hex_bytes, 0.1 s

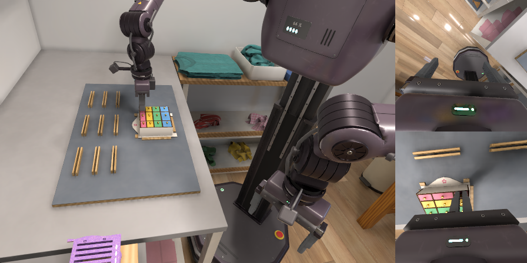R -136 499 746, 1 100 0, -22 0 98, 6. L 235 454 277, 0 100 0, -73 0 68, 110. Base. Camera 564, 9 62 78, 99 -14 0

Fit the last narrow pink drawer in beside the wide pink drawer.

800800800800800800CF67FB7FD7FE800800800000800802803
